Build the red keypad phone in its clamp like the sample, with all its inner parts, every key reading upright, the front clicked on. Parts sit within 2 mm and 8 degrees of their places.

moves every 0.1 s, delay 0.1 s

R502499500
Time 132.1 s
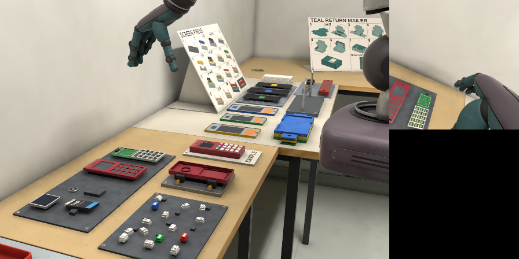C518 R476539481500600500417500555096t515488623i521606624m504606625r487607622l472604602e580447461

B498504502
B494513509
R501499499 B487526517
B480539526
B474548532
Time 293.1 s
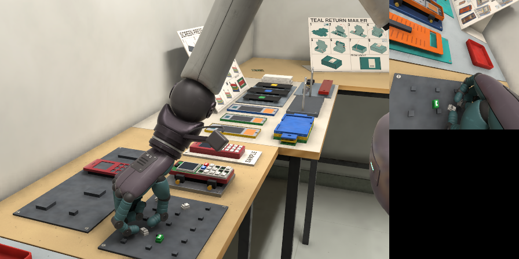C518 R479596401500600500421500439007t517531606i518563608m506544574r490540566l479539560e535464423

hold
Rt500505500i500495500
hold
Ri500495500
Ri501495500
Ri500495500
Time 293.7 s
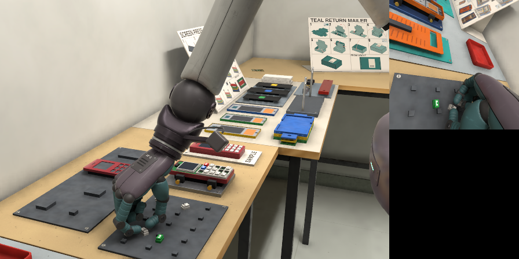C518 R479596401500600500421500439001t517535606i518559608m506544574r490540566l479539560e535464423

Rt500496500i500495500
Rt500498500i500497500
Rt501502499i501498498m500500499r500500499
Rt501506498i501496497m500500497r500500497l501500497
Rt500499500i500499500m500500501r500499500l501500500
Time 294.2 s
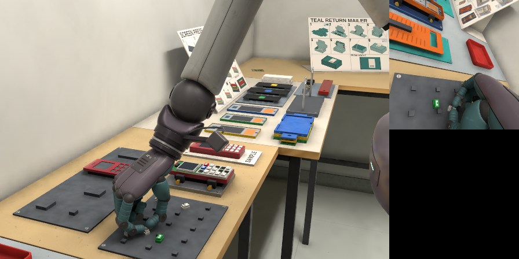C518 R479596401500600500421500439000t517534606i519553608m506543574r490540566l479539560e535464423

Rt500502499i500497499m500500501r499500500
Rt501504498i501495498m500500497r500501498l500501498
R501494501500501500500m500500497r500500497l501500497
R502486501500504500500t501505498m500500497r500500497l501500497
R507476509500510499500m500500497r500500497l500500498
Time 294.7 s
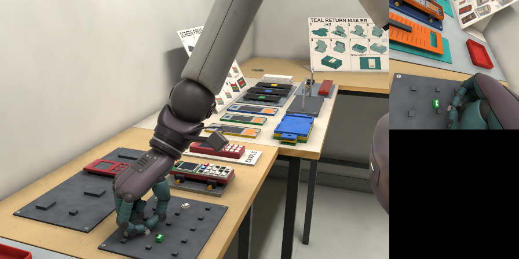C518 R479596401500600500421500439000t518534606i519553608m506544571r490540563l479539557e535464423

R516469521499519498500m500500497l500500498
R527470538499527497500m500500497r500500497l500500498
R539478553498533496500
R547487563498538496500m500500497r500501497l500501498
R551494569498540496500
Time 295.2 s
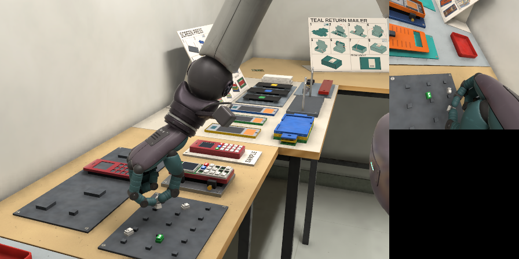C518 R485587410502600499408502460000t518534607i520553608m506544567r490540559l479539554e545455422

R553497571498541496500
R553499572497541496500m500501498r500501499l500501499
R551500568497540496500
R547500562497537497500
R537501549497531497500r499501499l500501499
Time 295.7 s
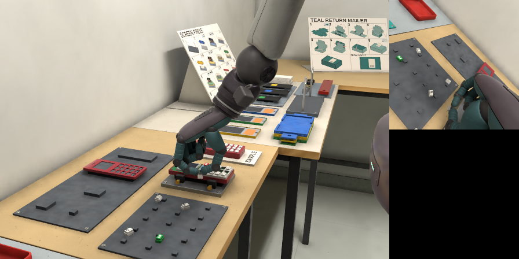C518 R504585436505600493401506512000t518534607i520553608m506544563r490542557l478541552e555450424

R526504534498522498500
R515505520499513499500
hold
hold
hold
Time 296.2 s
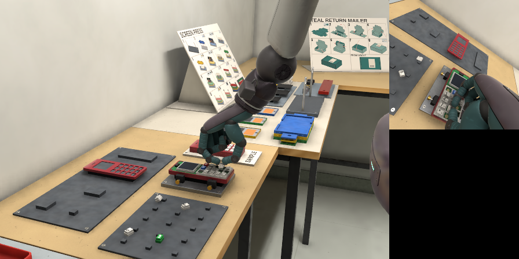C518 R514587449505599488409509539000t518534607i520553608m506545563r489542556l478542551e556450427

hold
hold
R500503500502500499500
R498505500
R498507500502500499500
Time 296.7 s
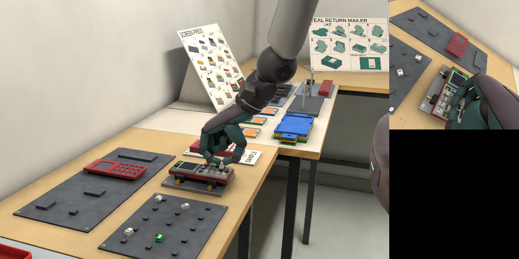C518 R514587450505599489409509540000t518534607i520553608m506545563r489542556l478542551e556450427

R499506500
R500504501
R500503502501500501500
R500502500506500502500
R501502498511500504500
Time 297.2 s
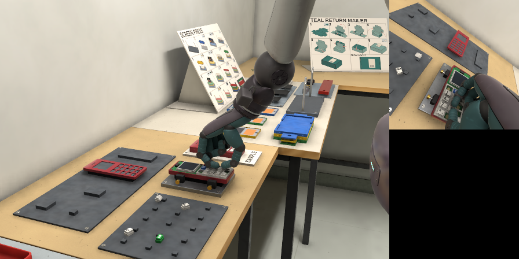C518 R513589450506599491409509540000t518534607i520553608m506545563r489542556l478542551e552452426

R501501498511500504500
hold
hold
hold
R501500500501500500500
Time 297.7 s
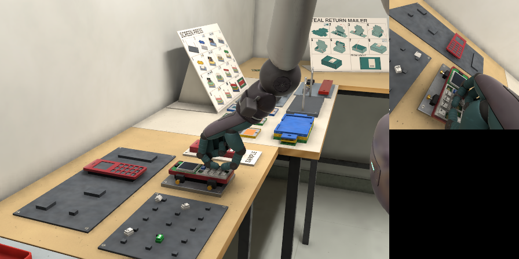C518 R513590450502600501409501541000t518534607i520553608m506545563r489542556l478542551e546453419

hold
hold
hold
hold
Rt500506496r500501500
hold
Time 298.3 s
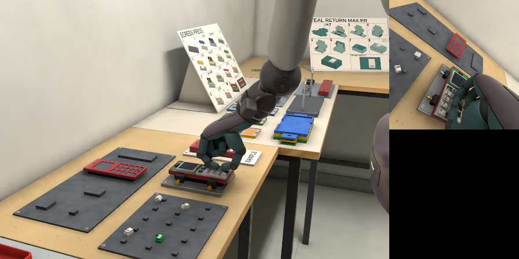C518 R513590450502600501409501541000t518534607i520553608m506545563r489542556l478542551e546453418

Rt500505497i500497499
Rt500502499i500499499
Rt500499500i500501500r500499500
Rt500497500i500503500
Rt500495500i500505500
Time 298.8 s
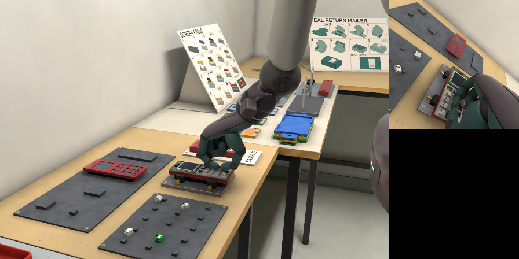C518 R513590450502600501409501541000t518534607i519553608m506545563r490543556l478542551e546453418

Rt501498500
hold
Rt500501500
Ri500501501
R502498500
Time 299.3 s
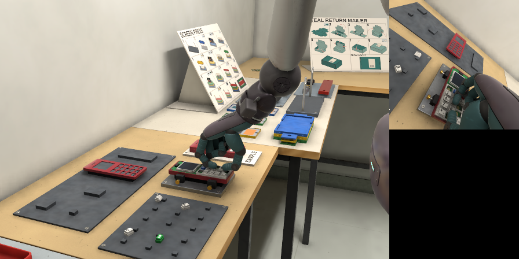C518 R513590450502600501409501541005t518531607i519557607m506545563r490542556l478542551e546453418

R501495500
R501489499500498500500
R499483497500495500500t500501500i499503500m500499504r500499503l500499503
R493482487500486500500m500500506r500499504e521486499
R485486476499477501500t500501500m500500506r500497504l501498506e518490503
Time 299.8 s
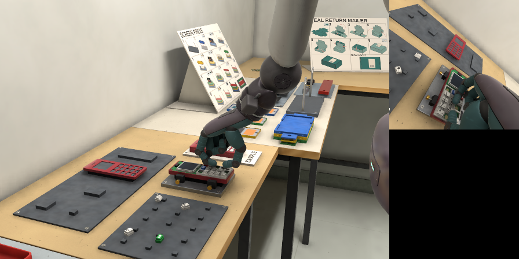C518 R513587450502600501408501539005t518531607i519559608m506544564r490542557l478541551e548451418

R477491463499467501500m500500506r500499506l501499503
R471496454499460501500m500499505
R468499449499456501500l500500502
R467502448499454501500m500500502r500500502
R472509454498456501500
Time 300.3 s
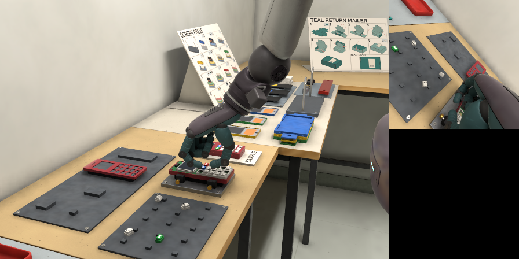C518 R505584437501600501400501500005t518532607i519561608m506543573r490540564l478540557e553449419

R478517463498460501500r500500501l501500501
R487522476498471500500l501500501
R494523487499482500500
R498517494l500500501
hold
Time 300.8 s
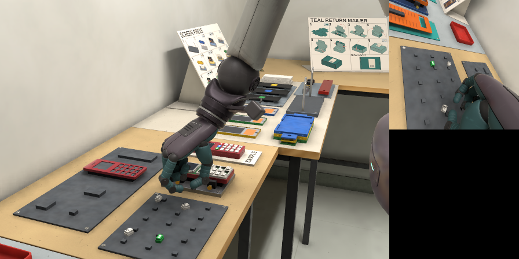C518 R496590423500600500411500454005t518532607i519561608m506543574r490540566l479540559e546455425

hold
R501501500
hold
hold
R501501500t499497500i499504500
R501503500
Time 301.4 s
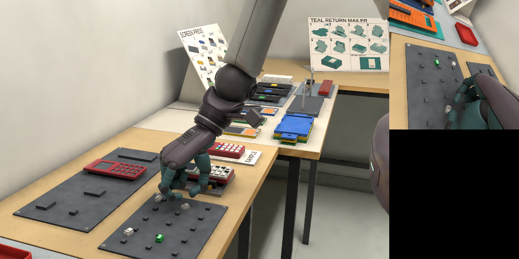C518 R496592423500600500412500452005t518532607i519561608m506543574r490540566l478540559e544458426

R501505500500501500500
R500506500t500499500
R501507500
R501508500
R501507500
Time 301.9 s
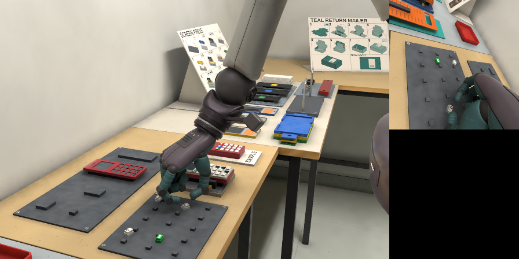C518 R496594423500600500412500452010t517529607i518565608m506543574r490540566l478540559e542459426

R501505500
R501503500
hold
hold
hold
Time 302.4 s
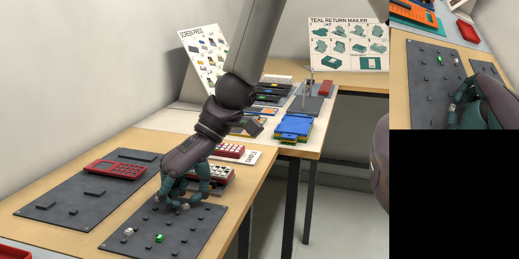C518 R496596423500600500412500452010t517529607i518565608m506543574r490540566l478540559e541460427

Rt500505500i500495500
hold
Ri501494500
Ri501494500
Rt500501500i501494500
Rt500501500i500494500
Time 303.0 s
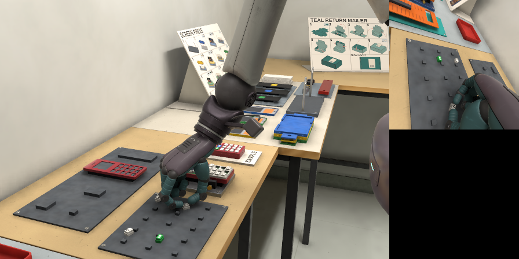C518 R496596423500600500412500452001t517534607i518558608m506543574r490540566l478540559e541461427

Rt500500498i500498498
Rt501503497i501497496m500500497r500500497l501500498
R501499500t501504497
R501492501500499500500t501505498i501495498m500500497r500500497l501500497
R502484502500497500500m500500497r500500497
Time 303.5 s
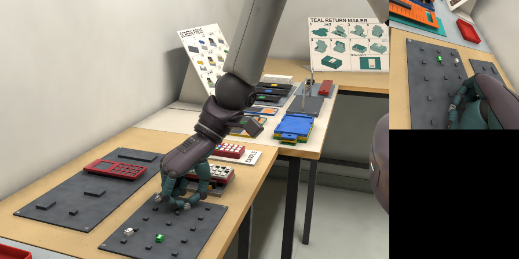C518 R496596423500600500412500452001t518534606i519557608m506544572r490540564l479540558e541461427

R505475509500490499500m500500497r500500497l500500498
R511470518499483498500m500500497r500500497l500500498
R521473533499476496500
R531480547499472494500m500500497r500501497l500501498
R538488556500469493500
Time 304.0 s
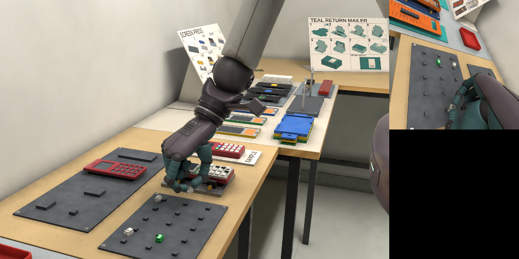C518 R498588427501600500420501441001t518534606i519557609m506544568r490540560l479540554e546456426

R541494560501469493500m500500497r500501498l500501498
R538498555501469493500
R533500548501472494500m500501498r500501499l500501498
R524503534501478495500
R516505522501486496500
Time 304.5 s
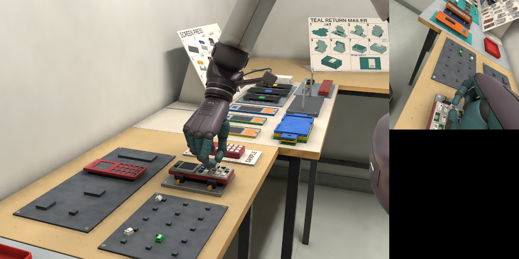C518 R511585447509600503449507414001t518534606i519557609m506544564r490541557l478541552e545459432

R508505511500492498500r499501499
hold
hold
hold
hold
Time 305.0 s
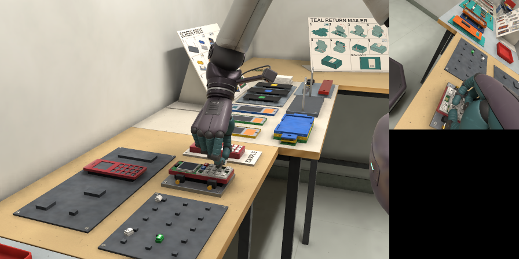C518 R515587453511599504461508408002t518534606i519557609m506545563r490542556l478542551e543462434

R500503499501501500500
R500505498
R500507498
R500506499
R499505499
R499503499499500501500
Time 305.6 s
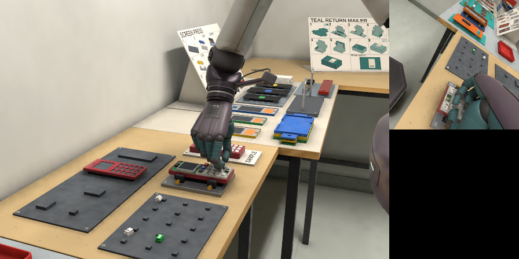C518 R515589453511599505460509409002t518534606i519557609m506545563r490542556l478542551e542463435

R500502500497501507500
R502501501495501512500
R503501501495500512500
R502501501497500508500
hold
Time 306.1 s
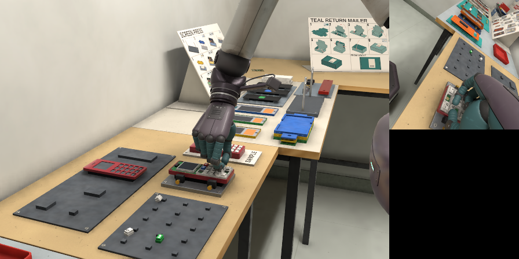C518 R514589453503600501459502409002t518534607i519556608m506545563r490542556l478542551e544463438

hold
hold
hold
Rt500502499i501497499
Rt499500500i500499500
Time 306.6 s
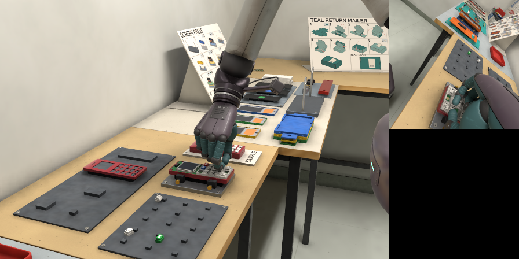C518 R514590453500600500459500409002t518534607i519556608m506545563r490542556l478542551e545464440

Rt500498500i500502500
Rt500495501i499505500
Rt500496500
Rt500499500
Ri499503501
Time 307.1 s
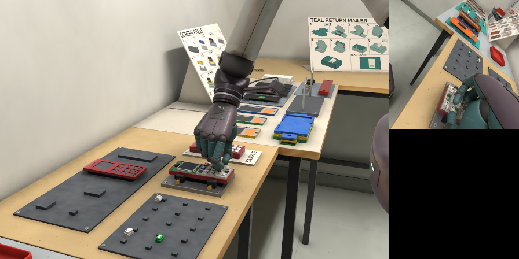C518 R514590453500600500459500409008t518529607i519559608m506545563r490542556l478542551e545464440

hold
R501499499i500503501
R501497499
R501491498500502500500
R500484497500505500500
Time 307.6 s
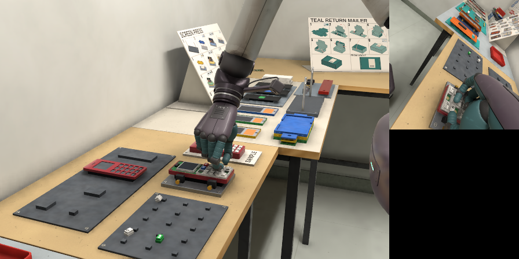C518 R514590453500600500459500409008t518530607i518562608m506545563r490542556l478542551e545464440

R495481492500512500500m500499504r500500503l500499503
R487484482500520500500m500499507r500499504
R478490472500529500500t500501499i500500499m500499507r501497504l501498506
R470495463500536500500m500500506r500499505l501499503
R466497457500541500500m500500504r500500504l500500503
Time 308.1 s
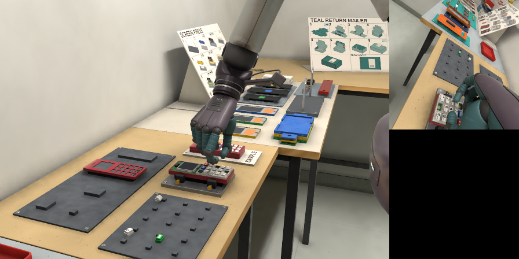C518 R511584449500600500444500417008t518530607i518563608m506543569r490541560l478540554e548458435

R464498454500544500500m500500503r500501503l500500502e508483475
R465499454500545500500r500500502
R468499456500544500500r500500502l501500501
R471499459500543500500l501500501e495491464
R473500461500541500500e487494448
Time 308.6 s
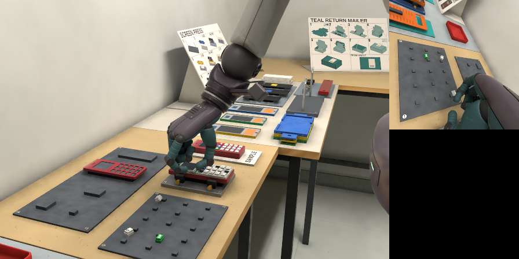C518 R497584432500600500409499459007t518531606i518563608m506543574r490540565l478540558e551452425

R474500462500540499500l500499501e481498433
R474500462500539499500
R473499463501538500500
R472499463501537500500
R471501462501537500500
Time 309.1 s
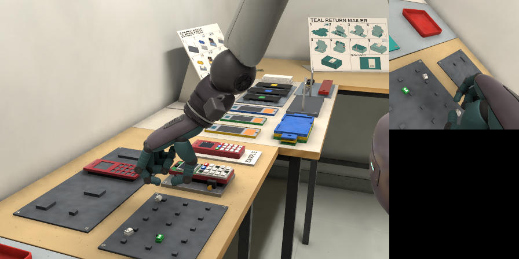C518 R487584417501600499401501511007t518531606i518563608m506543574r490540566l478539559e545451402

R469502461501537501500
R472508464501537501500
R476513470501534502500
R483517479501526502500
R490519488501516502500
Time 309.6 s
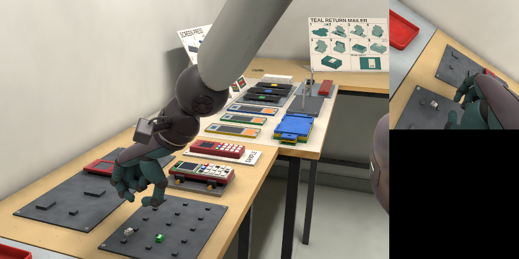C518 R477587404501600499417502556007t518531606i518563608m506543574r490540566l478539559e543463363

R496515495501508501500
R499510499
hold
hold
R501500500
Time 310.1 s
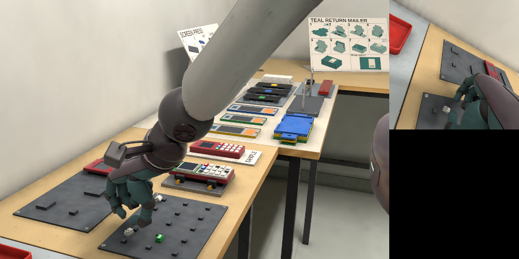C518 R474592401500600500426500567007t518531606i518563608m506543574r490540566l478539559e542473351

hold
hold
R501502500
R501506499
R501509499
R501510499
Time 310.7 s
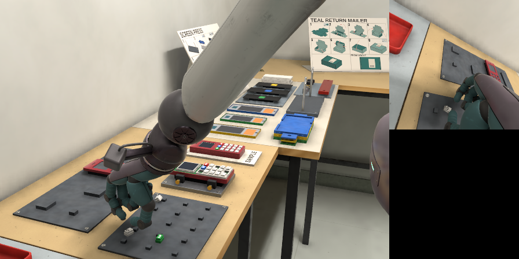C518 R474593401500600500426500567007t518531606i518563608m506543574r490540566l478539559e542474350

R501508500
R501506500
R501504501
hold
hold
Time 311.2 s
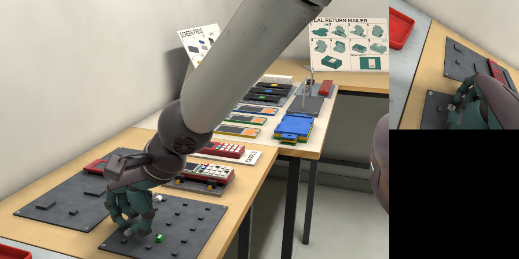C518 R474596400500600500426500567007t518531606i518563608m506543574r490540566l478539559e540476350

hold
R501499500t500502500i500498500
Rt500505500i500495500
hold
Ri500495500
Ri501495500
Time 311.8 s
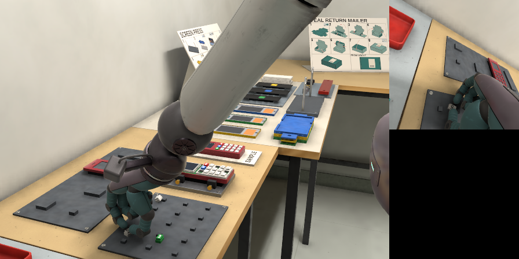C518 R474596401500600500426500567001t518535606i518559608m506543574r490540566l478539559e540476350

Rt500501500i501495500
Rt500497500i501495500
Rt500499499i500499499
Rt500503498i500498498m500500498r500500499l501500499
Rt500505498i500498498m500500497r500500497l501500497
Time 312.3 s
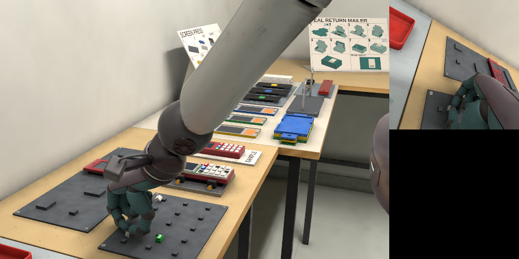C518 R474596400500600500426500567000t518534606i519553608m507543574r490540566l478539559e540476350

Rm500500497
R501493501500499500500t501505498i501495498m500500497r500500497l501500497
R502485501m500500497r500500497
R508476508499497500500m500500497l500500498
R517470517498495500500m500500497r500500497l500500498
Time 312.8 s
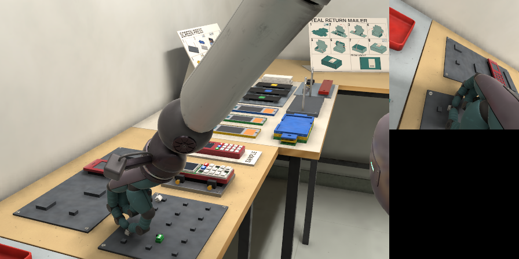C518 R474595401500600500426500567000t518535606i519554608m507543569r490540562l479539556e541475350

R529472533497493500500
R541479546496492499500m500500497r500501497l500501498
R549487555496490499500
R553493558496489499500
R555496558496489500500m500501498r500501499l500501499
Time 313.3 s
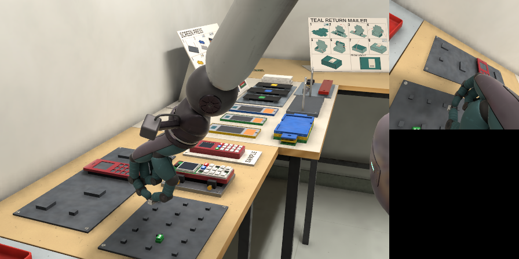C518 R484586412501600497420503561000t518535606i519554608m507543565r490541558l479540553e543459370

R554498557496489500500e515477594
R554498557495490500500e521483588
R554498556495490499500t500505498m500501499r499501499l500501499e527488584
R551499553496490499500
R545499547496491499500
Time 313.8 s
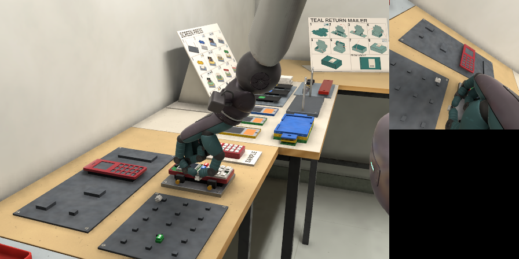C518 R504586434503600492413506549000t518535606i519554608m507545563r490542557l478541551e547450406

R535501536497493499500
R524504524498495499500
R514505514
hold
hold
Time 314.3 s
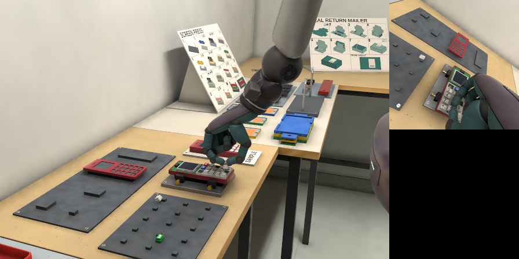C518 R516586448505599489409509540000t517535607i519554608m507545562r490542556l478542551e555449424

hold
R501500500
R501500500
hold
R500502500500501500500
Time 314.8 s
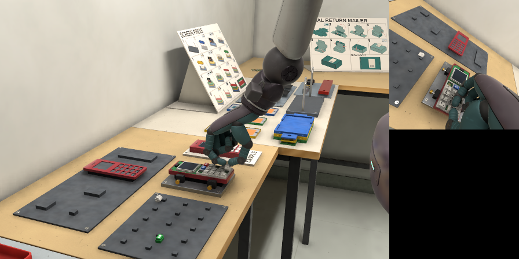C518 R517587449505599489409509540000t517535607i519554608m507545562r490542556l478542551e555450425

R499504500500503500500
R499506500500504500500
R499506500
R500505500
R499503502
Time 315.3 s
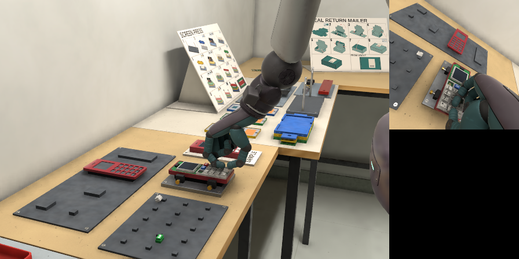C518 R516589449505599488410510543000t517535607i519554608m507545562r490542556l478542551e553451425

R500502501503500502500
R501502499508500505500
R502502498510500505500
R502501498508500504500
R502501500505500502500
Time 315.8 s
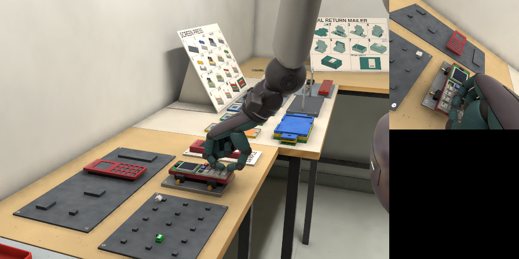C518 R516590449501600495410503543000t517535607i519553607m507545562r490542556l478542551e548452422

hold
hold
hold
R501500500t501506496i500497499r500501499
Rt500503498i500499499
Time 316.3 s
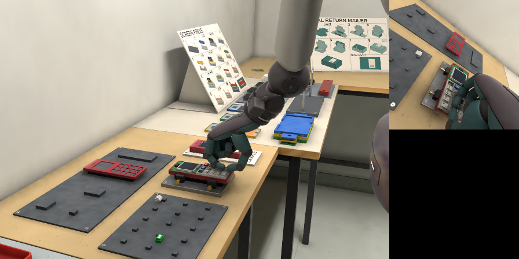C518 R516590449500600498410501543000t517534607i519553607m507545562r490542556l478542551e546453419

Rt500499500i500501500r500499500
Rt500497500i500502500r500499500
R501500500t500495501i500505500
Rt500498500
hold
